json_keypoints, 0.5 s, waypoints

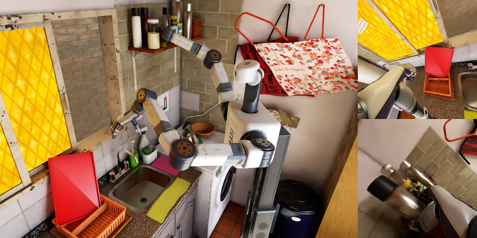R 412 -798 987, 46 -89 -1, -89 -46 0, 52, tips 14 14 125, 19 81 125, 3 81 125, -13 81 121, -28 78 109. L 645 -4 597, 0 0 -100, -100 0 0, 96, tips 15 12 123, 21 -106 124, 4 -106 125, -13 -107 122, -28 -104 102. Base. Camera 495 1033 1211, -9 -88 -46, -100 9 1
{"right": {"points": [356.0, -692.0, 987.2, 443.7, -781.5, 986.6, 379.8, -815.0, 986.4], "thumb": [14.1, 13.8, 124.6], "index": [19.5, 80.9, 125.3], "middle": [3.2, 81.1, 125.2], "ring": [-12.9, 80.8, 121.5], "little": [-27.6, 77.8, 109.3]}, "left": {"points": [644.9, -4.2, 717.4, 586.7, -4.1, 597.5, 702.7, -4.0, 597.3], "thumb": [15.1, 12.0, 123.1], "index": [21.1, -105.7, 124.2], "middle": [4.0, -106.2, 125.3], "ring": [-12.5, -106.9, 121.5], "little": [-28.1, -104.4, 102.2]}, "base": [0.0, 0.0, 0.000]}

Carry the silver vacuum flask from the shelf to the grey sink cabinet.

{"right": {"points": [337.1, -681.5, 988.8, 440.3, -749.1, 989.6, 398.8, -788.4, 989.3], "thumb": [19.2, 60.1, 108.4], "index": [19.9, 52.6, 119.3], "middle": [4.1, 65.2, 121.5], "ring": [-12.2, 74.2, 120.6], "little": [-27.6, 75.8, 109.3]}, "left": {"points": [643.8, -2.1, 717.7, 585.6, -2.2, 597.8, 701.6, -2.1, 597.6]}, "base": [-0.2, 0.1, 0.000]}
